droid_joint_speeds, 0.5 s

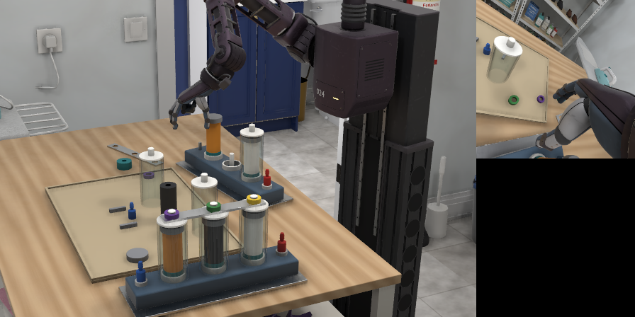R joints 133 17 -138 116 84 -67 126, 490 -99 157, 0 0 -100, 80 -60 0, 66, tips 12 0 104, 20 79 106, 6 79 106, -8 34 55, -18 32 50. Torso joints 669. Base. Camera 1463 1525 847, -52 -76 -38, -83 56 1

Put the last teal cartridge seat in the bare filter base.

[-0.55, 0.72, 0.24, -0.29, -0.64, 0.01, -0.73, 0.17, 0.000, 0.000, 0.000, 0.000, 0.000, 0.000, 0.000, 0.000, 0.000, 0.000, 0.000, 0.000, 0.000, 0.000, 0.000, -0.001, 0.000, 0.000, 0.000]
